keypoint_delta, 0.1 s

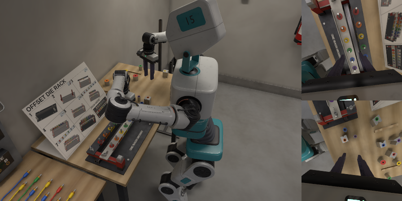R -21 833 1275, -1 100 -1, -66 0 75, 48. L -155 876 940, 0 100 -1, -87 0 50, 58. Base. Camera 1004, -1 63 77, 100 1 0

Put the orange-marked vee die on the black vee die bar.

R514487546501500502501500502 L523498558493500486507500519 B500500500
